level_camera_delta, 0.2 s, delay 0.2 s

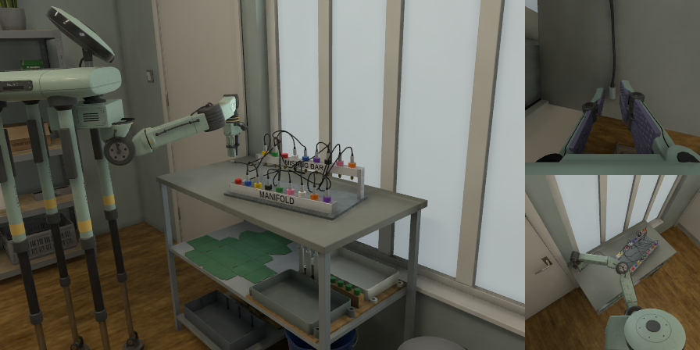R -158 458 2024, 0 100 0, -58 0 -82, 24. Base. Camera 1313, -1 27 96, 100 4 0

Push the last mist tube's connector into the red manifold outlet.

R500534502500501499500 B500500500
